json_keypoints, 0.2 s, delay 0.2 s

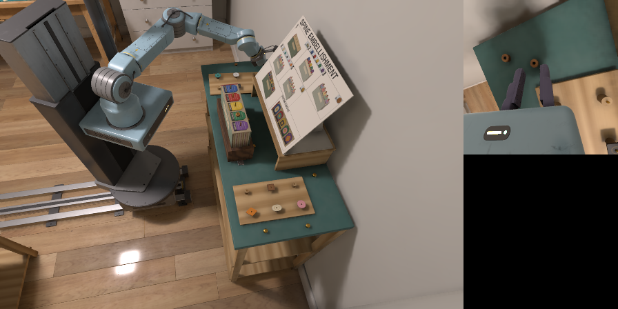R 589 471 845, 61 20 -77, 31 -95 0, 26. Base. Camera 708 -609 1670, -14 54 -83, 95 30 4
{"arm": {"points": [516.0, 446.5, 937.4, 581.8, 492.4, 845.3, 596.1, 448.8, 845.2]}, "base": [0.0, 0.0, 0.000]}

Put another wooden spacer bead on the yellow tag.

{"arm": {"points": [516.4, 447.8, 935.8, 582.3, 493.7, 843.7, 596.6, 450.1, 843.6]}}
